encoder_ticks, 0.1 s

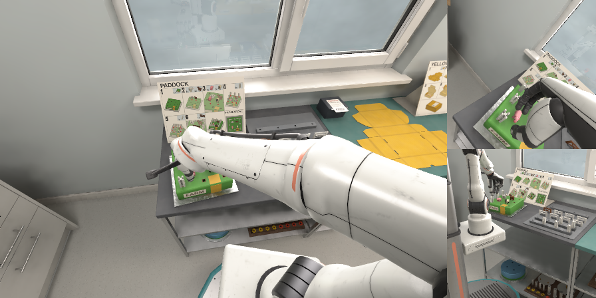R joints -50 -10 134 -37 27 36, 382 352 171, 1 0 -100, 85 53 1, 37, tips 21 36 177, 34 94 178, 9 95 178, -14 58 83, -31 57 75. Torso joints 501. Base. Camera 17 169 744, 64 9 -76, 14 -99 0
1475,1934,3569,1631,2352,2456,37,21,36,177,34,94,178,9,95,178,-14,58,83,-31,57,75,501,0,0,2048

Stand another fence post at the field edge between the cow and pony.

1558,1890,3614,1725,2324,2328,49,21,31,177,34,101,179,9,102,178,-14,58,87,-30,55,81,501,0,0,2048
